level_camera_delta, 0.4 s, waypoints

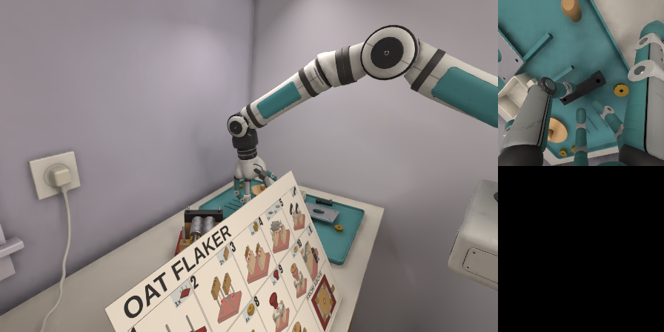R 39 420 799, 21 98 -1, -84 18 51, 38, tips 0 -27 147, 111 -36 131, 15 22 147, -15 22 146, -113 -36 129. Base. Camera 1259, 1 36 93, 100 -4 0

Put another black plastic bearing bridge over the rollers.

R502512499500500500501t500500500i502499498m500500500r500500500l499500500 B500500500
